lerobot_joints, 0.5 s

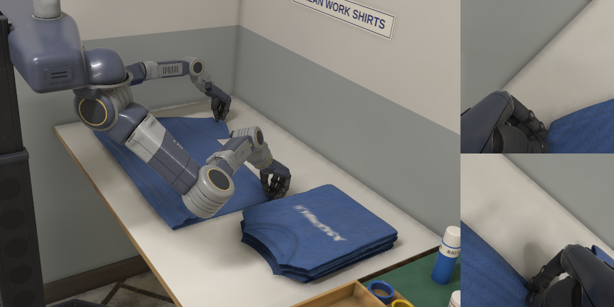R joints 46 57 -89 81 34 -58 43, 587 -199 817, -1 0 -100, 100 1 -1, 0, tips 16 40 125, 22 52 126, 8 52 126, -13 47 122, -28 49 109. L joints 24 60 -38 31 44 -51 -20, 715 310 818, -1 0 -100, -99 17 1, 0, tips 16 -39 125, 22 -52 126, 4 -49 127, -13 -47 121, -28 -48 109. Torso joints 578. Base. Camera -302 -1289 1692, 49 73 -47, 85 -53 7
{"right_j1.pos": 46.1, "right_j2.pos": 57.2, "right_j3.pos": -88.7, "right_j4.pos": 81.2, "right_j5.pos": 33.5, "right_j6.pos": -57.6, "right_j7.pos": 43.1, "right_grip.pos": 0, "right_thumb_x.pos": 15.6, "right_thumb_y.pos": 39.6, "right_thumb_z.pos": 124.8, "right_index_x.pos": 21.9, "right_index_y.pos": 51.6, "right_index_z.pos": 126.1, "right_middle_x.pos": 8.5, "right_middle_y.pos": 52.3, "right_middle_z.pos": 125.9, "right_ring_x.pos": -12.8, "right_ring_y.pos": 46.6, "right_ring_z.pos": 121.9, "right_little_x.pos": -28.1, "right_little_y.pos": 48.9, "right_little_z.pos": 109.0, "left_j1.pos": 24.0, "left_j2.pos": 60.2, "left_j3.pos": -38.2, "left_j4.pos": 30.7, "left_j5.pos": 44.2, "left_j6.pos": -50.6, "left_j7.pos": -20.0, "left_grip.pos": 0, "left_thumb_x.pos": 15.5, "left_thumb_y.pos": -38.8, "left_thumb_z.pos": 125.2, "left_index_x.pos": 22.5, "left_index_y.pos": -52.4, "left_index_z.pos": 126.1, "left_middle_x.pos": 4.5, "left_middle_y.pos": -49.5, "left_middle_z.pos": 126.6, "left_ring_x.pos": -12.8, "left_ring_y.pos": -46.7, "left_ring_z.pos": 121.5, "left_little_x.pos": -27.8, "left_little_y.pos": -48.4, "left_little_z.pos": 109.2, "t1.pos": 577.7, "forward.pos": 0.0, "left.pos": 0.0, "turn_left.pos": 0.0}

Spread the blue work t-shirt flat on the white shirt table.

{"right_j1.pos": 46.9, "right_j2.pos": 57.8, "right_j3.pos": -88.2, "right_j4.pos": 83.5, "right_j5.pos": 33.4, "right_j6.pos": -59.1, "right_j7.pos": 43.4, "right_grip.pos": 0, "right_thumb_x.pos": 20.6, "right_thumb_y.pos": 78.9, "right_thumb_z.pos": 103.2, "right_index_x.pos": 18.5, "right_index_y.pos": 28.7, "right_index_z.pos": 115.0, "right_middle_x.pos": 5.2, "right_middle_y.pos": 39.5, "right_middle_z.pos": 118.9, "right_ring_x.pos": -12.8, "right_ring_y.pos": 46.5, "right_ring_z.pos": 121.9, "right_little_x.pos": -27.9, "right_little_y.pos": 49.6, "right_little_z.pos": 109.0, "left_j1.pos": 27.5, "left_j2.pos": 60.0, "left_j3.pos": -40.7, "left_j4.pos": 39.2, "left_j5.pos": 43.6, "left_j6.pos": -55.4, "left_j7.pos": -15.8, "left_grip.pos": 0, "left_thumb_x.pos": 20.7, "left_thumb_y.pos": -80.4, "left_thumb_z.pos": 102.3, "left_index_x.pos": 18.4, "left_index_y.pos": -29.6, "left_index_z.pos": 114.7, "left_middle_x.pos": 4.9, "left_middle_y.pos": -35.7, "left_middle_z.pos": 119.2, "left_ring_x.pos": -12.8, "left_ring_y.pos": -46.6, "left_ring_z.pos": 121.5, "left_little_x.pos": -27.7, "left_little_y.pos": -48.4, "left_little_z.pos": 109.2, "t1.pos": 577.2, "forward.pos": 0.2, "left.pos": 0.0, "turn_left.pos": 0.0}
